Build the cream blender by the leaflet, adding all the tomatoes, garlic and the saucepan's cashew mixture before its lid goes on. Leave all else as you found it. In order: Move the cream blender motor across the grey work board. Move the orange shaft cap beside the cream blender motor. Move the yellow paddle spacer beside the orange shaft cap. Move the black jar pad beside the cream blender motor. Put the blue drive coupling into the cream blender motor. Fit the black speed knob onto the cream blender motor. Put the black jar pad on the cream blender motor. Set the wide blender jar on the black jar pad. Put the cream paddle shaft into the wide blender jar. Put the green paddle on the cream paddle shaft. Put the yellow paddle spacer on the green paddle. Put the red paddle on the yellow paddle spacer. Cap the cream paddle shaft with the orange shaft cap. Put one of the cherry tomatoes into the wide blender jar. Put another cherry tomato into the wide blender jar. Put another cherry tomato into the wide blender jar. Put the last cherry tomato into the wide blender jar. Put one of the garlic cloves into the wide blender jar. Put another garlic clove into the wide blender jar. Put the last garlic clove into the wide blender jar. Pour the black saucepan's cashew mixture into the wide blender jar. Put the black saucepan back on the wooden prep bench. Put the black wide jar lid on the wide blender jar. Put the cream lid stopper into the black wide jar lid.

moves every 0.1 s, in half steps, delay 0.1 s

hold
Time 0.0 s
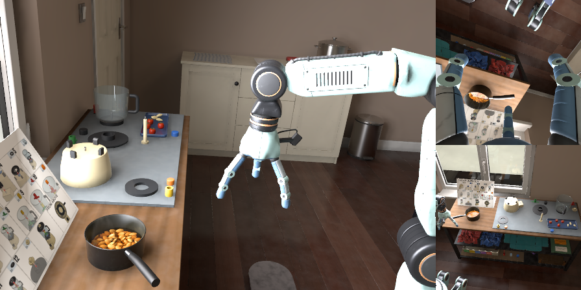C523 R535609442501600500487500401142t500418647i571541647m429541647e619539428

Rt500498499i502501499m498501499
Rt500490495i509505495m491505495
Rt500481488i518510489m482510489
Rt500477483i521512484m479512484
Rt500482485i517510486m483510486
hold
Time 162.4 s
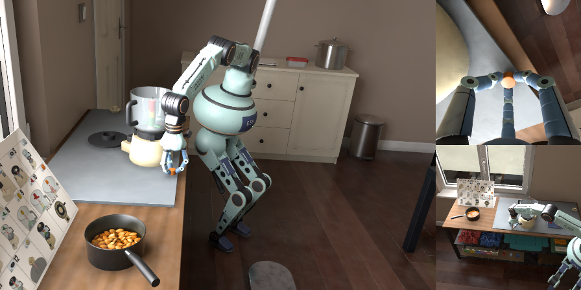C523 R478665571500600500545500411021t500481646i516509646m484509646e512568641

R502416504
R502400504
R502396504
R502392504
R502394504
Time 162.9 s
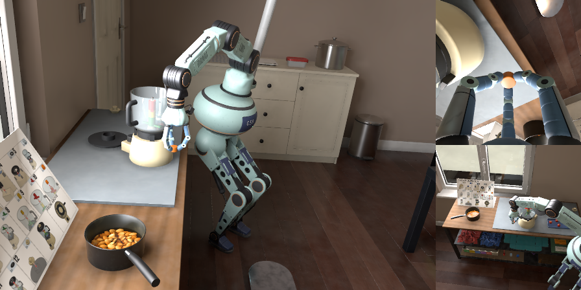C523 R478641572500600500545500411021t500481646i516509646m484509646e514553645

R502392504
R500392506m513494494
R499394510
R495394514
R485398522
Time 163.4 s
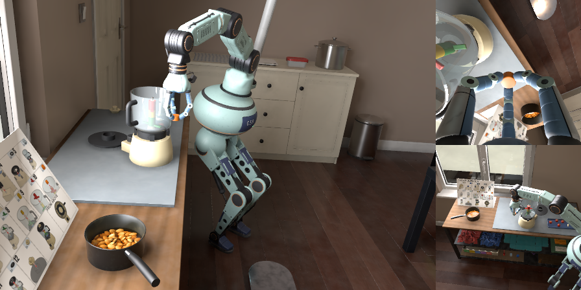C523 R478612574500600500545500411021t500482646i516509646m484510646e516542651

R476406532
R462422547
R450444560
R439474572i486494493
R432498576
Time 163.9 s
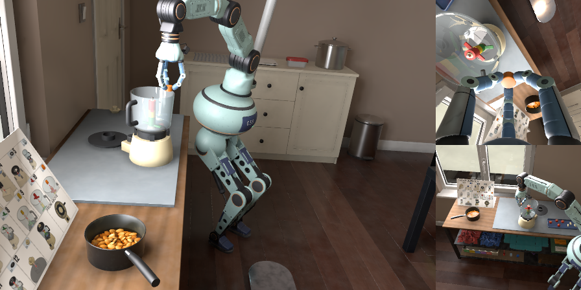C523 R470592584500600500545500411021t500482646i516509646m484510646e513532659

R435512573
R443518564
R462522544
R477522525
R490514510
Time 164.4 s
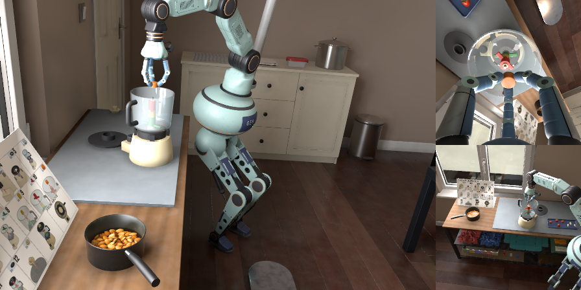C523 R454595602501600500545500411021t500482646i516510646m484510646e509525668

hold
R500500500
hold
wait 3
R500516500
R500532500
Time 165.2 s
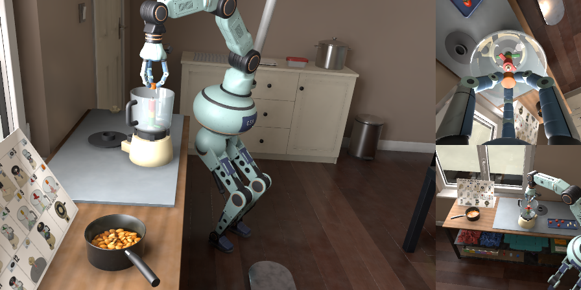C523 R453596603500600500545500411021t500482646i516510646m484510646e509525668

R500536500m514494493
R500534500
R499528501
R499522501
R500514500
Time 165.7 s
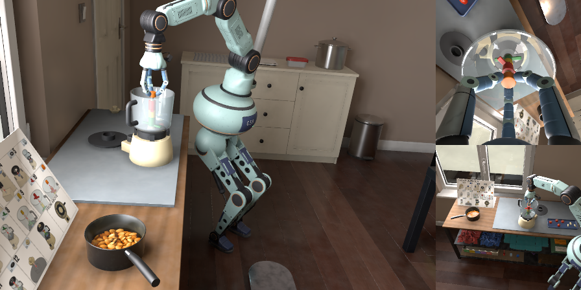C523 R453604603500600500545500411021t500482646i516510646m484510646e508526667

hold
hold
hold
R500504500t500516492i478488487m522489487
R500510500t500525485i468483476m532483476
R500514500t500525485i467482475m533482475
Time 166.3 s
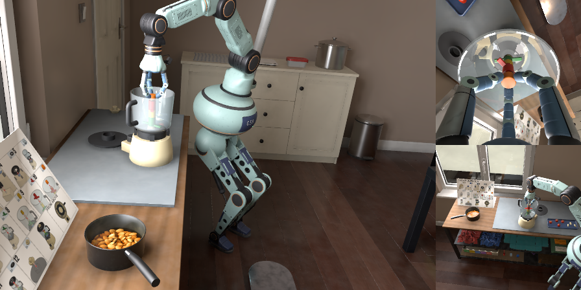C523 R453606603500600500545500411021t500482646i516510646m484510646e508527667

R500514500
R500518500
R500522500
R500526500
R499528499i469481476m531481476
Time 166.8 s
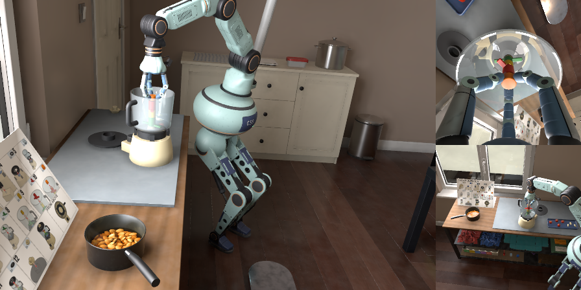C523 R453608603500600500545500411019t500484645i516510645m484510645e508527666

R499524499
hold
hold
R499528499t500526484i468481475m533481474
R499530499i467481475m534480474
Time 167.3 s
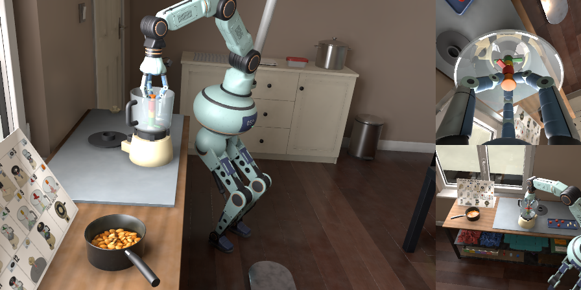C523 R453609603500600499545500411018t500484644i515508644m484509645e508527666

R499530499
hold
hold
R499508499t500514493i481490489m519489489
R500490500t500499500i499500500m501500500
R499490499t500498500i501501500m499501500
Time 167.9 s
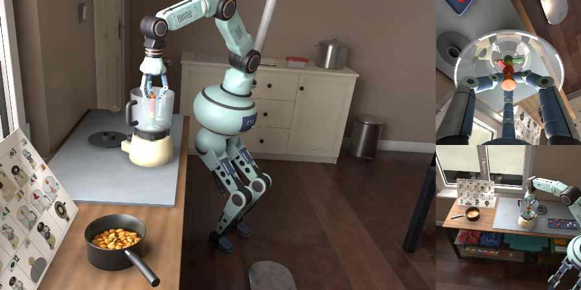C523 R453609603500600500545500411019t500483645i516508645m484509645e508527666

R500492500t500497500i502501500m497502500
Rt500491500i508505500m492504500
Rt500488501i510506501m490505501
hold
Rt500495501i504503501m496502501
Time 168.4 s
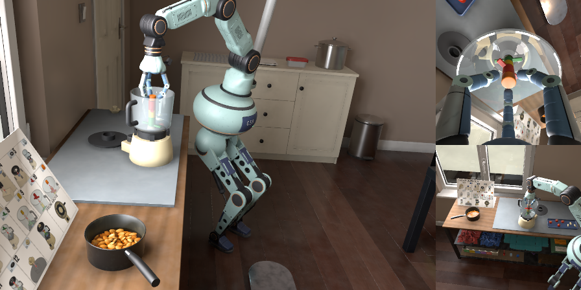C523 R453607603500600500545500411041t500472646i524514646m475514646e508527666

R500496500m501500500
R500484500t500508498i490494497m511494496
R500466500500502500500t500502500i498499500m503499500
R500444506500510500500t500511497i486492495m514492495
R499432516500518500500t500498501i502501501m498501501
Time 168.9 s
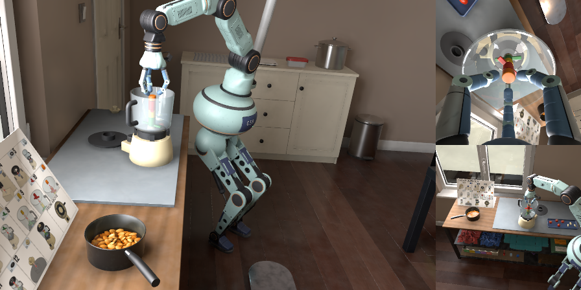C523 R453602603500600500544500410035t500473645i522512645m478512645e508526667

R500440535500524500500i504502502m496502502
R501458555500528500500
R499486575500528500500
R499514589500526500500
R498534593501522499500
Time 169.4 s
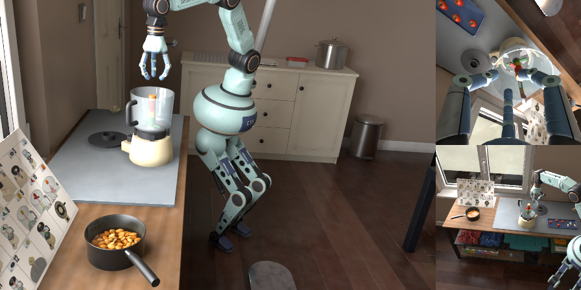C523 R453592617500600500521500402040t500472646i525514647m476514647e513517676

R499546592501520499500
R498552591501518501500
R499554589501518501500
R499556589503518500500
R499556586501518499500
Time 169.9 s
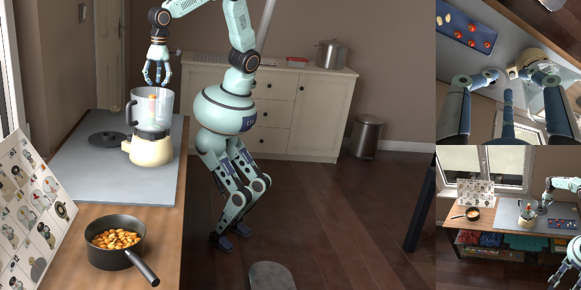C523 R452603639500600499505499400040t500472646i525514647m476514647e517508687

R500558585500518500500
R499560586501518501500
R499562584501518501500
R499566581501518501500
R499570578501518499500
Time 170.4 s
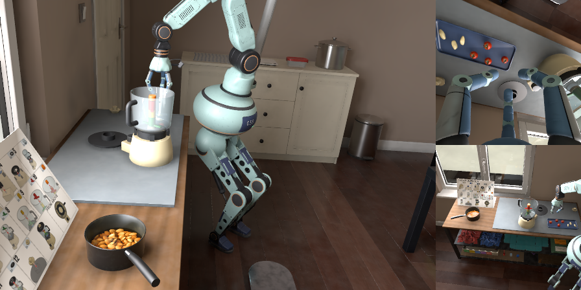C523 R452620662500600500488500401040t500472646i525514647m476514647e515506693

R498576569501520499500
R498584561501522501500
R499588554501522501500
R501586540501520501500
R501578525501520501500
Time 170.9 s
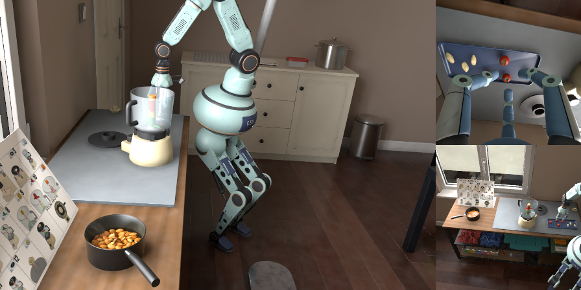C523 R452641680500600500469500405040t500472646i525514647m476514647e504511694

R501560514500516500500
R499540504500510500500
R499520501
hold
hold
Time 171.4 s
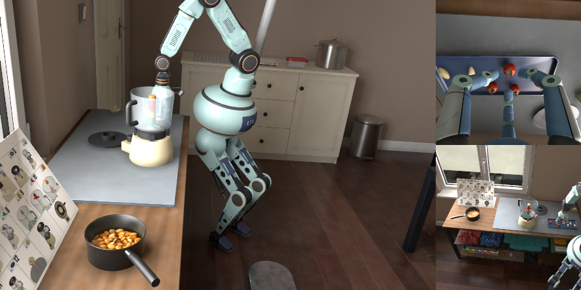C523 R451655684500600500458500409040t500472646i525514647m476514647e494518692

hold
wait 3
R500514497
R498528496
R498538496
R500542497
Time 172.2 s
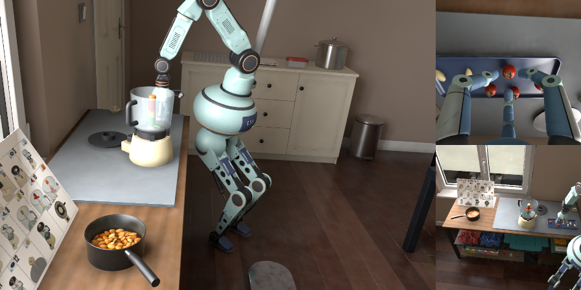C523 R451659683500600500458500409040t500472646i525514647m476514647e492519691

R500538500499500501500
R500530500
R501516501
R500504500
hold
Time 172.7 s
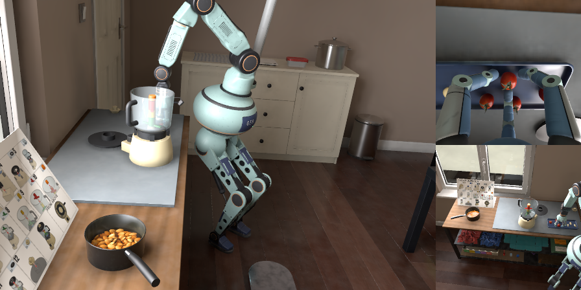C523 R451667683500600500458500409040t500472646i525514647m476514647e487525688

Rt500505501i494497500m506497500
Rt500511501i490495500m510495500
Rm505497500
Rt500506500i495497500m505497500
Rt500502498i497498498m504497498
Rt500505497i493495496m509495496
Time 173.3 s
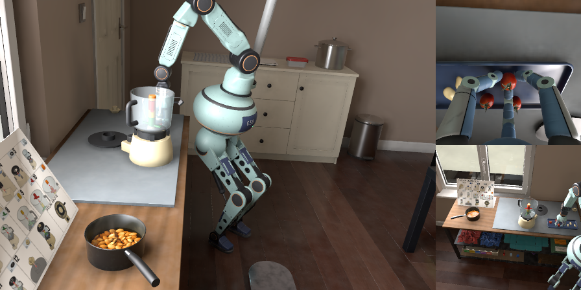C523 R451666683500600500458499409026t500480648i518511648m481511648e487525688

Rt500507496i491494495m510494495
hold
Rm508496496
hold
hold
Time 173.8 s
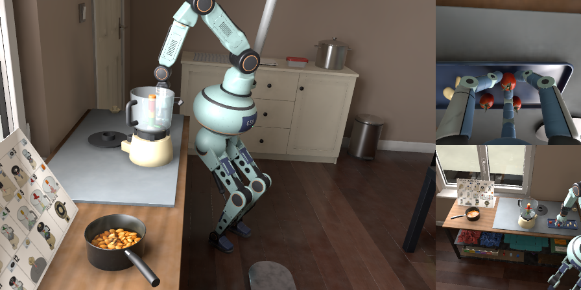C523 R451667683500600500458499409024t500480646i518510647m483510647e487525688

R500482500
R501460499
R501434496499500504500
R501412490500500508500
R499400480500498508500
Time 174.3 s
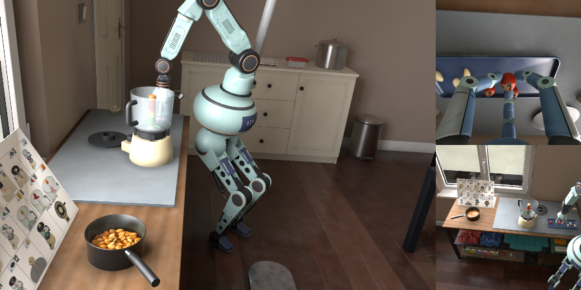C523 R451658683498600499458499409024t500480646i518510647m483510646e493519690

R499396469499498510500
R497400456499500510500
R497404445499500510500
R495410435499498510500
R496416428499498510500
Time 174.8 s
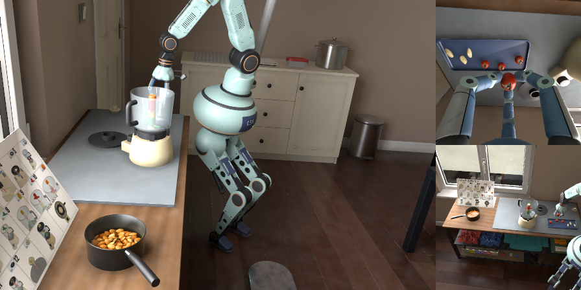C523 R450629672487599499460494409024t500480646i518510647m483510646e514506695

R494424421497498509500
R494430415499498507500
R494436410499500507500
R492440405497500509500
R494442407497498509500
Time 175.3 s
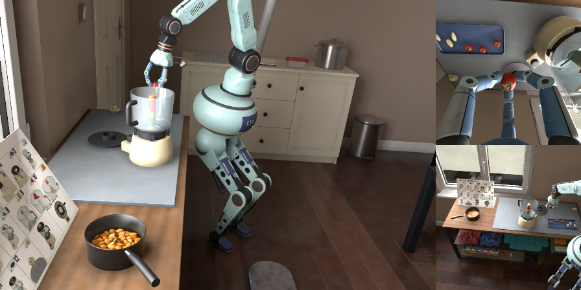C523 R449611651480598498461490408024t500480646i518510647m483510646e524504693

R494442407499498510500
R494444404497498509500
R492446403497498509500
R492454400499498510500
R493466398498500511500
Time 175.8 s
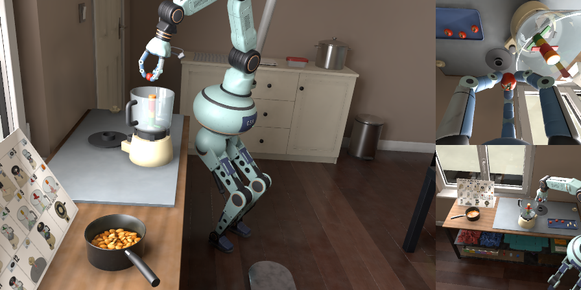C523 R447594623471596497463486408024t500480646i518510647m483510646e524508685

R495490405496498513500
R494518418498498514500
R495550444498498514500
R499576469496498513500
R500582489
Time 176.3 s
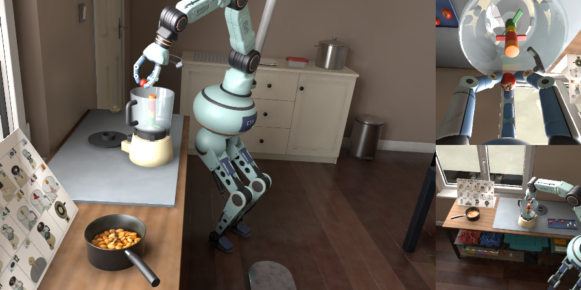C523 R445598602460592495466480408024t500480646i518510647m483510646e521516672

R501576499
R500560500
R500542500
R500522500
hold
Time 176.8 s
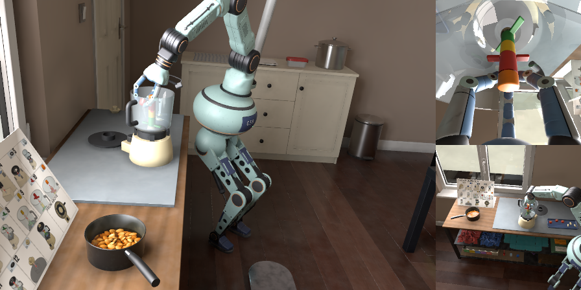C523 R445613601458591494467479408024t500480646i518510647m483510646e519521668

hold
hold
Rt500503499i496498498m504497498
Rt500499500i499500500m501500500
Rt500498500i502501500m498501500
Rt500496500i504502500m496502500
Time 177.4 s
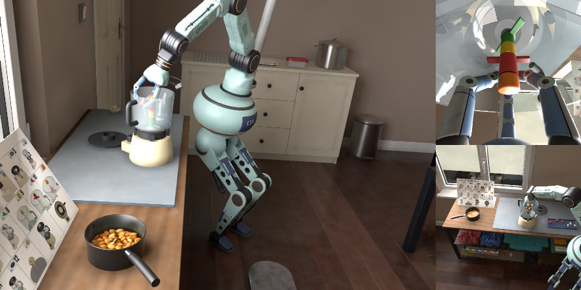C523 R445614601458591494467479408026t500479647i518511647m482510647e519521667

Rt500494500i505503500m494503500
Rt500495500
Rm497502500
hold
hold
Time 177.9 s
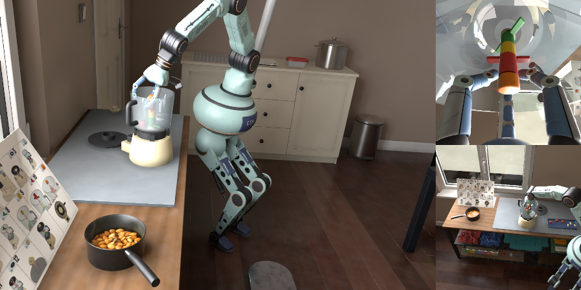C523 R445614601458591494467478408038t500473647i523514647m476514647e519521667

hold
R500484500
R500464500t500499500i501501500m499501500
R501444501
R500430503t500499500
R498434517501496496500
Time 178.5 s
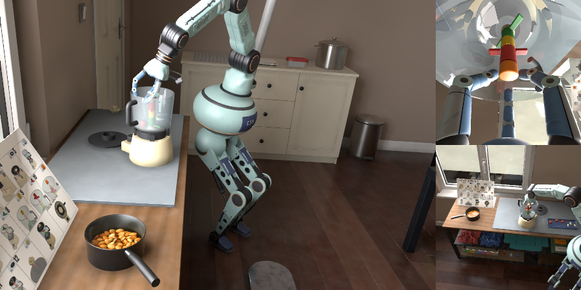C523 R445609601458591494467478408039t500472647i524514647m476514647e520519669

R497446535503490491500
R497464565502488489500
R498478591502490489500
R498488605503492491500
R497496606503492491500
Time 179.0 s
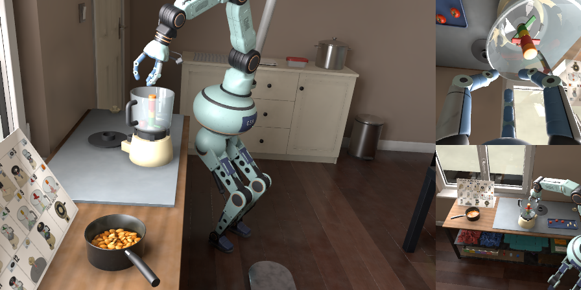C523 R445595614466594492473482405041t500472647i525515647m475515647e523510680

R498504605504490490500
R498510605504490490500
R498522602505488488500
R497536598507486487500
R496556586507486487500
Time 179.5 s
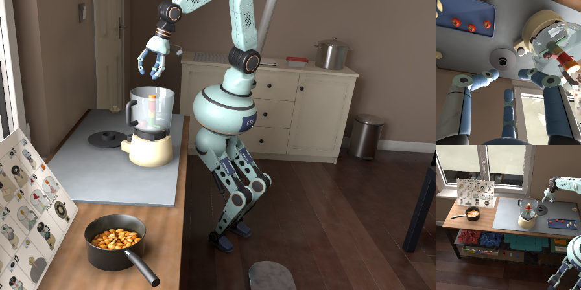C523 R445597643475596491481486403041t500472647i525515647m475515647e526503694

R497574574507486487500
R498588555507488487500
R497596538508488488500
R499602524507488490500
R499606516505490491500
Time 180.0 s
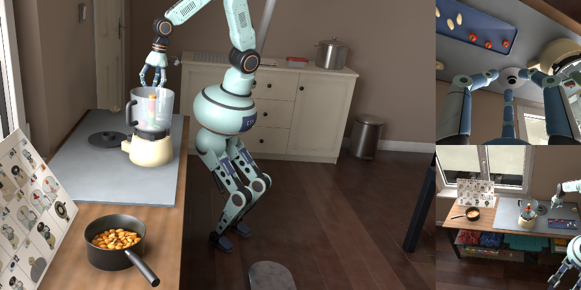C523 R444617661488599494492493401041t500472647i525515647m475515647e516505694

R499604507505490491500
R499604501505490491500
R499596499504490493500
R500586500504492493500
R500566500504494496500
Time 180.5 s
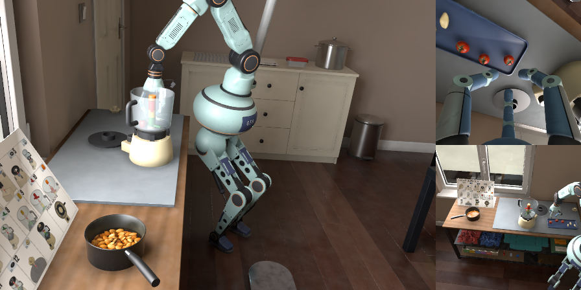C523 R444645663497600498502498400041t500472647i525515647m475515647e499517685

R500542500501496499500
R500520500
R500506500500500500500
hold
hold
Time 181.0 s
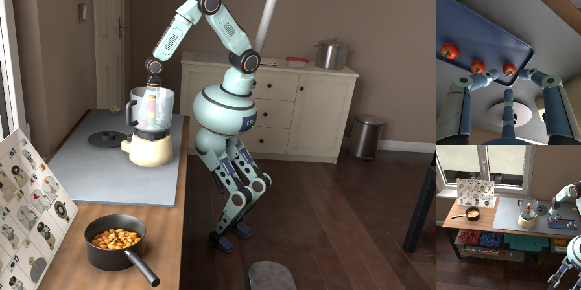C523 R444656663499600500505500400041t500472647i525515647m475515647e493524682

hold
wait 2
R503512500
R504526501
R504538501500500497500
R503540500
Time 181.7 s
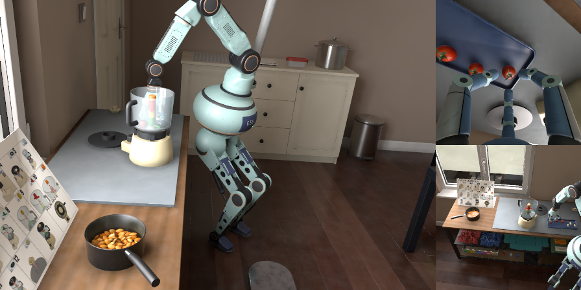C523 R445658663499600500505500400041t500472647i525515647m475515647e492525681

R500536500
R500528500
R500516500
hold
hold
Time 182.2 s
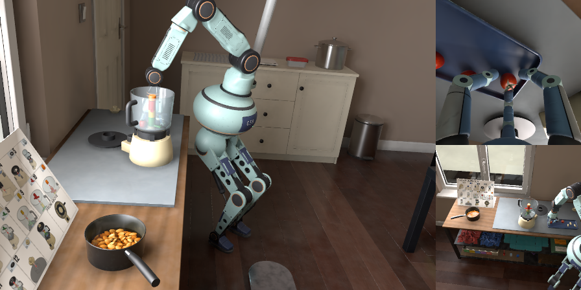C523 R445666663501600500505500400041t500472647i525515647m475515647e488531679

Rt500506500i494496500m505497500
Rt500503500i498498499m502498499
Rt500505499i493496498m506496498
Rt500505500i495497500m504497500
Ri496498500
Rt500504501i497498501m502499501
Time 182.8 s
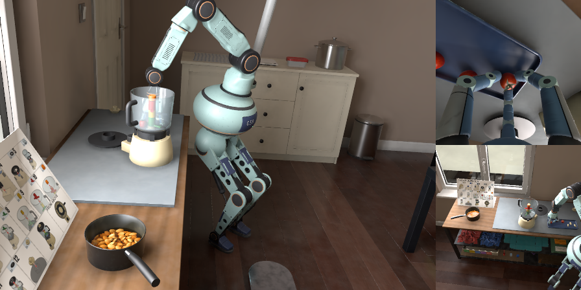C523 R445666663501600500505500400027t500478646i518511646m481511646e488531679

Rt500501499i498499499m502499499
Rt500504498i493496497m506497497
R500502500t500505497i492495496m508495496
hold
Rm507496497
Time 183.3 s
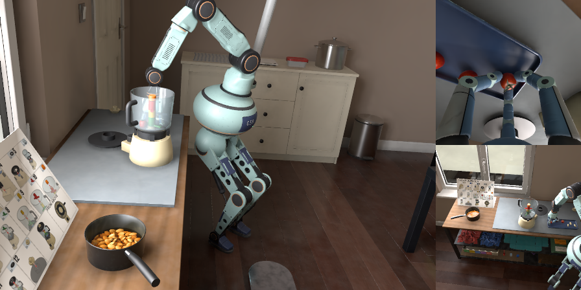C523 R445666663501600500505500400024t500480646i517510646m482510646e488531679

Rt500505498
hold
R500498500
R500482500500498500500
R500460500
R500432500498494496500
R500410500497490492500
R497396500497486492500
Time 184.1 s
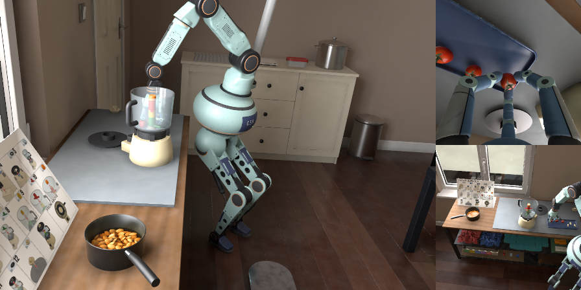C523 R445658663502600499507499400024t500480646i517510646m482510646e492525681

R499390499497486492500
R500390494495486490500
R501390490497484489500
R503392479497484489500
R507394469498484487500
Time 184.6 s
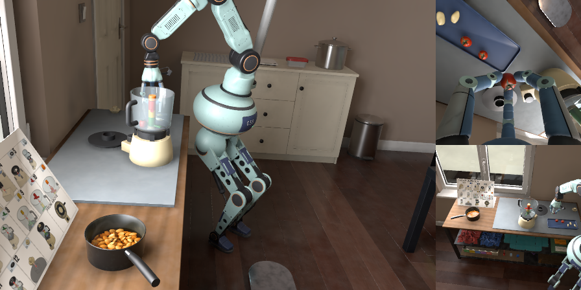C523 R445629662510599497520495402024t500480646i517510646m482510646e502513690

R511402453497482486500
R513410439497482486500
R518424424497482486500
R522436411497482486500
R525452400498482487500
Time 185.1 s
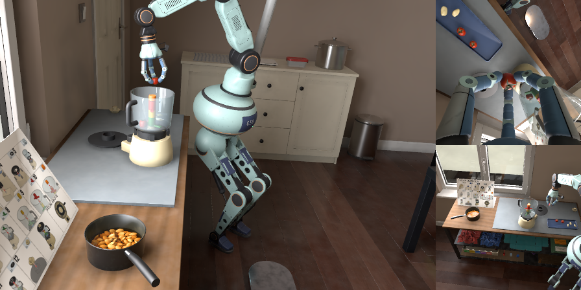C523 R449603648522598497535489407024t500480646i517509646m482510646e507511689

R524464394498484487500
R527478391498486487500
R527486391500486489500
R527500391500484489500
R525516397498484487500
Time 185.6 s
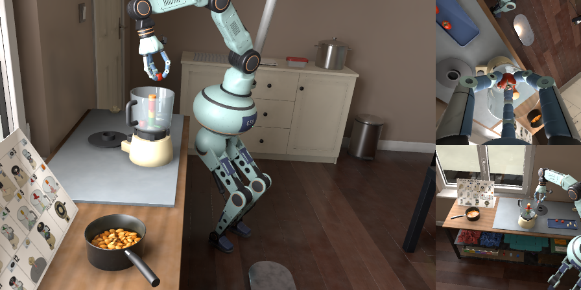C523 R456593621532595501547485413024t500480646i517509646m482510646e502522676

R518542421499482486500
R512562451499482486500
R505574477498490490500
R501574493
R500562500i493497497m506495497
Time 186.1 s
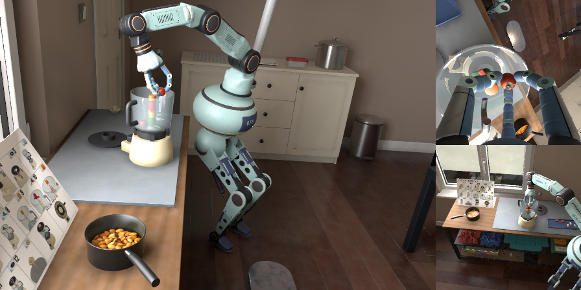C523 R461604603542591507557479421024t500480646i517509646m482510646e494542663

R499544501
R499522501
R500508500
hold
hold
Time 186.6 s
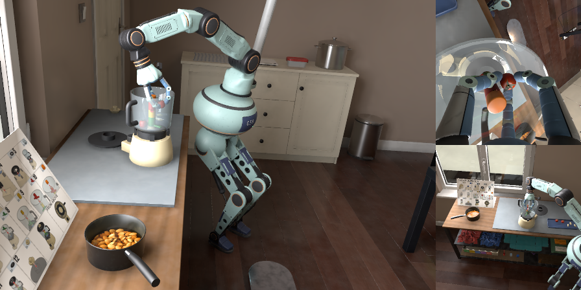C523 R461614603542590506557479421024t500480646i516510646m482510646e493544662

Rt500504499i495497498m505497498
Rt500501499i498499499m502499499
Rt500499500i501501500m499501500
Rt500497500i503502500m497502500
Rt500496500i504502500m496502500
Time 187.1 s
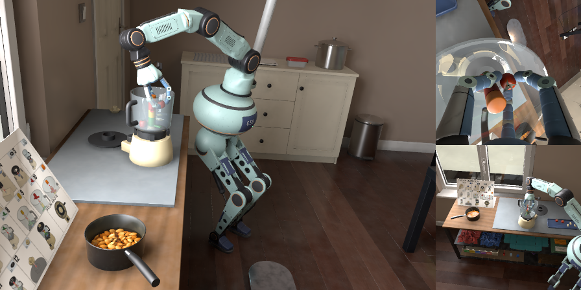C523 R461614603542590506557479421026t500479646i517510646m481510646e494544662

hold
Rt500497500i504502500
Rm499501500
hold
hold
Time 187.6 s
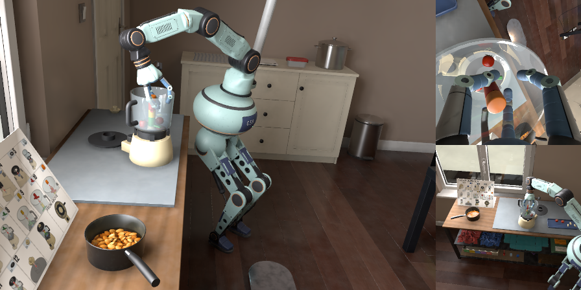C523 R461614603542590506557479421036t500474646i522513646m477512646e494544662

Rm500501500
hold
hold
hold
R500482500t500499500
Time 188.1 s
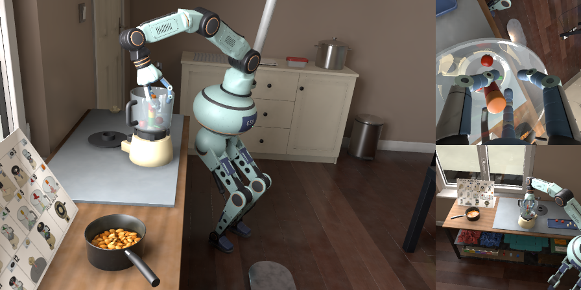C523 R461614603542590506557479421037t500474646i523513646m477513646e494544662

R500462500t500498500i502501500m498501500
R500440500
R502424504500500503500
R501414517499500507500
R500418533499500510500
